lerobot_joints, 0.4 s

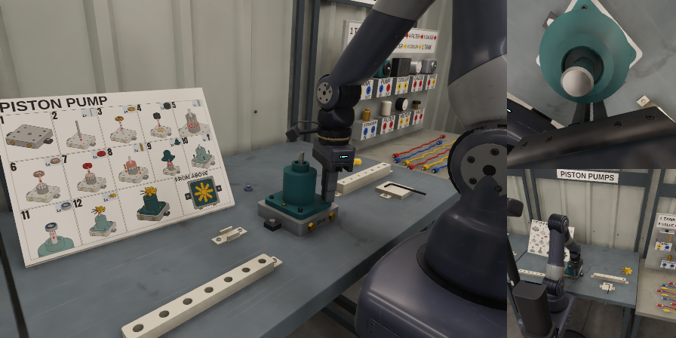R joints 7 24 118 0 38 114, 361 -38 54, 0 0 -100, 85 -53 0, 8. Torso joints 524. Base. Camera -19 519 352, 70 -62 -34, -66 -75 1
{"j1.pos": 7.4, "j2.pos": 24.4, "j3.pos": 118.1, "j4.pos": 0.4, "j5.pos": 37.6, "j6.pos": 114.1, "grip.pos": 8, "t1.pos": 523.6, "forward.pos": 0.0, "left.pos": 0.0, "turn_left.pos": 0.0}

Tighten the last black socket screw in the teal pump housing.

{"j1.pos": 6.8, "j2.pos": 24.1, "j3.pos": 118.4, "j4.pos": 0.2, "j5.pos": 37.5, "j6.pos": 160.0, "grip.pos": 0, "t1.pos": 523.7, "forward.pos": 0.1, "left.pos": 0.1, "turn_left.pos": 0.0}
